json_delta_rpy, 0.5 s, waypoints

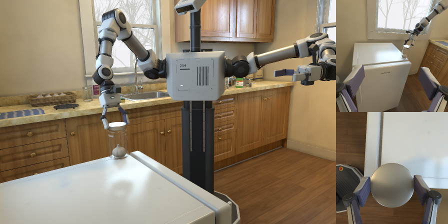R 602 -274 987, 28 33 -90, 76 -64 0, 78. L 515 366 1167, 39 -92 -7, -91 -40 10, 96. Camera 1520 119 1234, -96 -19 -20, -19 98 -3

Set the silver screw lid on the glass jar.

{"right": {"position": {"x": 1.0, "y": -0.4, "z": -12.5}, "grip": 0.71}, "left": {"position": {"x": 0.3, "y": 0.1, "z": -0.2}, "rotation": {"roll": 0.1, "pitch": 0.0, "yaw": 0.0}}}
